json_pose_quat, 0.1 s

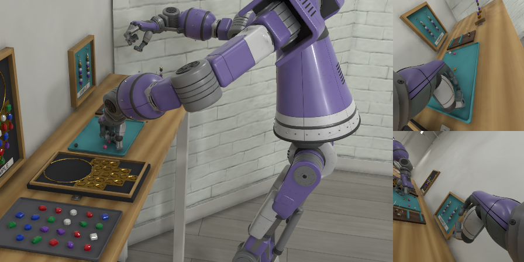R 614 -134 155, 26 62 -74, 30 68 67, 8, tips 17 31 106, 18 64 108, 6 43 74, -10 40 66. L 436 298 -1, 1 -1 -100, -73 68 -1, 8, tips 18 -30 106, 18 -63 107, 6 -43 74, -10 -40 66. Base. Camera -265 1495 729, 32 -84 -44, -93 -37 4
{"right": {"position": [0.614, -0.134, 0.155], "rotation": [0.069, 0.189, 0.914, 0.351], "gripper": 0.008, "thumb": [0.017, 0.031, 0.106], "index": [0.018, 0.064, 0.108], "middle": [0.006, 0.043, 0.074], "ring": [-0.010, 0.040, 0.066]}, "left": {"position": [0.436, 0.298, -0.001], "rotation": [0.001, -0.398, 0.917, -0.004], "gripper": 0.008, "thumb": [0.018, -0.030, 0.106], "index": [0.018, -0.063, 0.107], "middle": [0.006, -0.043, 0.074], "ring": [-0.010, -0.040, 0.066]}, "base": [0.000, 0.000, 0.000]}

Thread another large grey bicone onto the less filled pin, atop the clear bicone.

{"right": {"thumb": [0.017, 0.030, 0.106], "middle": [0.006, 0.043, 0.075], "ring": [-0.010, 0.040, 0.067]}, "left": {"position": [0.436, 0.298, -0.002], "rotation": [0.001, -0.398, 0.917, -0.003], "thumb": [0.018, -0.031, 0.107], "index": [0.017, -0.063, 0.108], "ring": [-0.010, -0.040, 0.065]}}
